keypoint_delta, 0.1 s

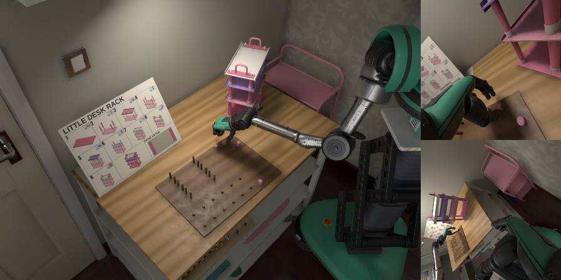R 773 898 1157, -86 13 -50, -26 72 64, 96, tips 15 -12 123, 21 106 124, 4 106 125, -13 107 122, -28 104 102. L 48 1094 1026, -5 100 4, 74 7 -67, 31, tips 15 -24 125, 24 -70 125, 7 -70 125, -10 -40 66, -22 -39 60. Base. Camera 1152, -1 74 68, 100 1 0

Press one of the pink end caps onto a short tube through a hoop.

R500500500t500500500 L500500501496500502503501496t500500500i500500500m500500500r500500500l500500500 B500500500
